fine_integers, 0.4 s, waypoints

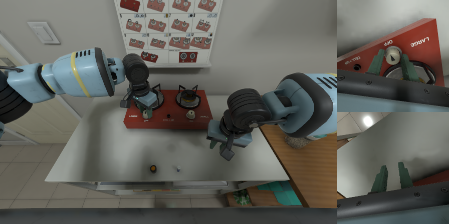R 393 -179 81, 0 -1 -100, 26 96 0, 24. L 544 98 93, 0 0 -100, 61 79 0, 37. Base. Head 0 50. Camera 220 0 483, 64 0 -76, 0 -100 0
39285,-17857,8090,4166,31090,-72,2428,54428,9822,9330,10149,29716,-74,3728,0,0,0,-15,8701

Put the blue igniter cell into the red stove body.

33231,-4587,7768,4298,31080,62,2428,54535,9879,12307,10148,29720,-73,3727,-21,-22,2,-15,8676
